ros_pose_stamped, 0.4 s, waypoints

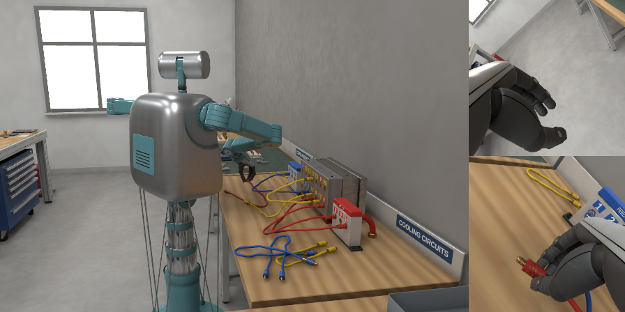R 432 25 65, 4 9 -99, 97 -23 2, 10, tips 15 34 124, 21 60 125, 5 58 125. L 274 505 238, 0 0 -100, -34 -94 0, 28, tips 15 -25 124, 21 -68 125, 4 -69 125. Base. Camera -826 -1318 622, 64 73 -23, 75 -66 -1
right_pose: {position: {x: 0.4323, y: 0.0247, z: 0.0654}, orientation: {x: -0.783, y: -0.620, z: -0.045, w: 0.024}}
right_gripper: {position: 0.0099}
right_thumb: {thumb_x: 0.0147, thumb_y: 0.0344, thumb_z: 0.1243}
right_index: {index_x: 0.0208, index_y: 0.0604, index_z: 0.1252}
right_middle: {middle_x: 0.0048, middle_y: 0.0583, middle_z: 0.1246}
left_pose: {position: {x: 0.2741, y: 0.5046, z: 0.2380}, orientation: {x: -0.985, y: 0.175, z: -0.001, w: 0.001}}
left_gripper: {position: 0.0281}
left_thumb: {thumb_x: 0.0150, thumb_y: -0.0255, thumb_z: 0.1245}
left_index: {index_x: 0.0210, index_y: -0.0685, index_z: 0.1251}
left_middle: {middle_x: 0.0041, middle_y: -0.0687, middle_z: 0.1248}
base: {forward: 0.0000, left: 0.0000, turn_left: 0.000}

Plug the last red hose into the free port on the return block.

right_pose: {position: {x: 0.4279, y: 0.0164, z: 0.1622}, orientation: {x: -0.782, y: -0.621, z: -0.047, w: 0.030}}
right_gripper: {position: 0.0000}
right_thumb: {thumb_x: 0.0201, thumb_y: 0.0736, thumb_z: 0.1036}
right_index: {index_x: 0.0200, index_y: 0.0340, index_z: 0.1125}
right_middle: {middle_x: 0.0050, middle_y: 0.0457, middle_z: 0.1183}
left_pose: {position: {x: 0.2752, y: 0.5041, z: 0.2378}, orientation: {x: -0.985, y: 0.172, z: 0.000, w: 0.000}}
left_thumb: {thumb_x: 0.0150, thumb_y: -0.0238, thumb_z: 0.1247}
left_middle: {middle_x: 0.0039, middle_y: -0.0694, middle_z: 0.1246}
base: {forward: -0.0001, left: -0.0001, turn_left: 0.000}
